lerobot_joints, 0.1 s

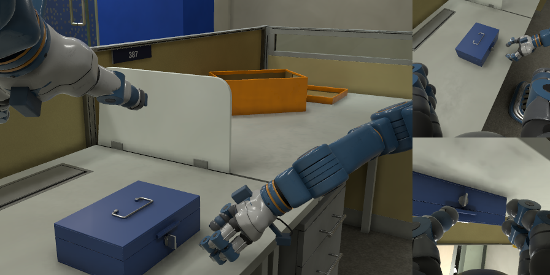R joints 47 98 60 124 15 -69 155, 502 7 77, 73 29 -62, -43 90 -9, 53, tips 0 -39 116, 15 37 117, -15 37 117. L joints 32 20 -2 87 43 74 -21, 496 337 389, 41 -73 -54, -87 -50 2, 115, tips 0 72 116, 15 -71 117, -15 -71 117. Torso joints 178. Camera 114 666 491, 51 -81 -29, -85 -53 0
{"right_j1.pos": 46.9, "right_j2.pos": 98.2, "right_j3.pos": 60.0, "right_j4.pos": 123.5, "right_j5.pos": 14.9, "right_j6.pos": -68.8, "right_j7.pos": 155.2, "right_grip.pos": 47, "right_thumb_x.pos": 0.0, "right_thumb_y.pos": -38.5, "right_thumb_z.pos": 115.7, "right_index_x.pos": 14.7, "right_index_y.pos": 37.5, "right_index_z.pos": 117.2, "right_middle_x.pos": -14.7, "right_middle_y.pos": 37.3, "right_middle_z.pos": 117.2, "left_j1.pos": 32.2, "left_j2.pos": 20.0, "left_j3.pos": -2.2, "left_j4.pos": 86.6, "left_j5.pos": 43.1, "left_j6.pos": 74.4, "left_j7.pos": -21.3, "left_grip.pos": 100, "left_thumb_x.pos": 0.0, "left_thumb_y.pos": 72.0, "left_thumb_z.pos": 115.6, "left_index_x.pos": 15.2, "left_index_y.pos": -70.7, "left_index_z.pos": 117.3, "left_middle_x.pos": -15.2, "left_middle_y.pos": -70.7, "left_middle_z.pos": 117.3, "t1.pos": 178.2}

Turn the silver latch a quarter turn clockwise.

{"done": true}
